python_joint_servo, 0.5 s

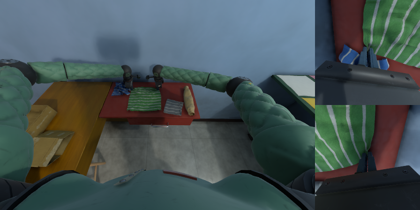R joints 69 25 -87 87 63 -78 -34, 843 -1 775, 17 3 -99, 97 15 17, 5. L joints 84 42 -108 94 74 -62 -33, 842 233 776, 18 0 -98, -98 1 -18, 6. Torso joints 683. Base. Head 0 52. Camera 139 2 1435, 61 0 -79, 0 -100 0
right.servo_j([1.207, 0.429, -1.513, 1.524, 1.096, -1.358, -0.601])
right.gripper.move(0.005)
left.servo_j([1.467, 0.738, -1.887, 1.635, 1.292, -1.086, -0.581])
left.gripper.move(0.006)
torso.move(0.683)
base.move(0.000, 0.000, 0.000)
head.move(-0.001, 0.900)

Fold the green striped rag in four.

right.servo_j([1.206, 0.434, -1.507, 1.531, 1.099, -1.356, -0.592])
right.gripper.move(0.000)
left.servo_j([1.468, 0.741, -1.886, 1.641, 1.292, -1.089, -0.579])
left.gripper.move(0.001)
head.move(0.001, 0.899)
